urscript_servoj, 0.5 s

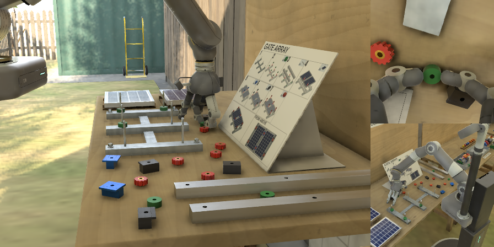R joints -9 53 24 89 -40 50 -85, 613 262 4, 0 2 -100, -42 91 1, 24, tips 0 -25 157, 30 118 163, 0 22 159, -30 116 164. Torso joints 803. Base. Camera 584 -1070 348, -2 97 -25, 100 2 -1
servoj([-0.1498, 0.9316, 0.4108, 1.5485, -0.6952, 0.8776, -1.4867])
rq_move(214)
set_thumb([0.000, -0.025, 0.157])
set_index([0.030, 0.118, 0.163])
set_middle([0.000, 0.022, 0.159])
set_ring([-0.030, 0.116, 0.164])
set_torso([0.803])
set_base([0.000, 0.000, 0.0000])

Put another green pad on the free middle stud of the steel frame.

servoj([-0.1621, 0.9217, 0.4013, 1.5491, -0.7035, 0.8906, -1.4779])
rq_move(219)
set_thumb([0.000, -0.023, 0.157])
set_index([0.030, 0.116, 0.164])
set_middle([0.000, 0.020, 0.159])
set_ring([-0.030, 0.111, 0.167])
set_base([0.000, 0.000, 0.0002])
